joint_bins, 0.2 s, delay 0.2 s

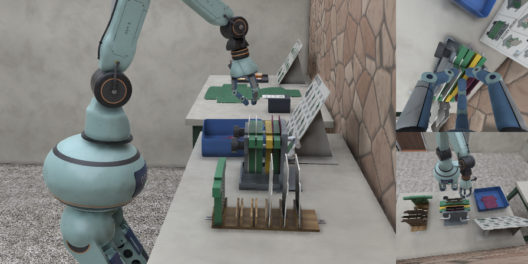R joints -24 6 116 -12 39 32, 416 163 1052, 23 1 -97, 97 0 23, 16, tips 0 -16 146, 14 8 147, -13 8 147. Torso joints 280. Base. Camera 455 -1629 1429, -12 96 -26, 99 12 -1

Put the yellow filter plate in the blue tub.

143 137 113 135 148 109 29 128 128 128 128 128 128 128 128 128 128 128 128 128
